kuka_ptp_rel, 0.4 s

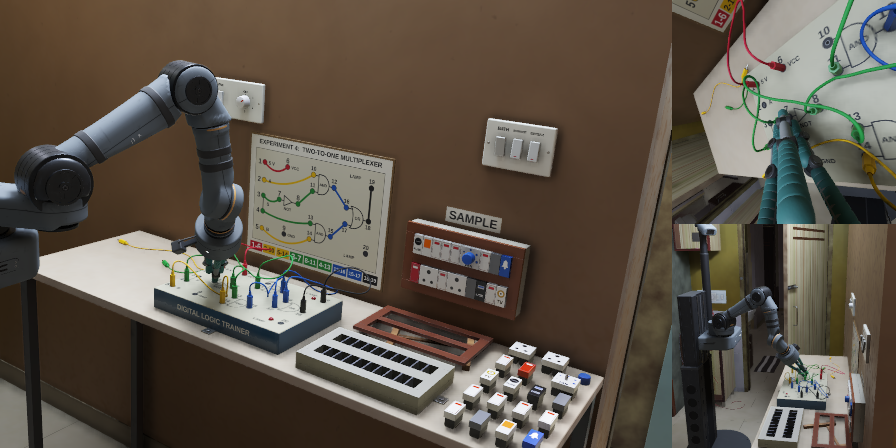R joints 63 -41 51 118 93 43 -146, 574 -138 80, 50 43 -76, 30 -90 -31, 15. Torso joints 773. Base. Camera -688 -1132 682, 84 46 -28, 49 -87 7

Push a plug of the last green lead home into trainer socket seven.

PTP_REL {A1 -1.48, A2 0.94, A3 -0.95, A4 -0.33, A5 -1.97, A6 -2.58, A7 3.68}
GRIP(0.1)
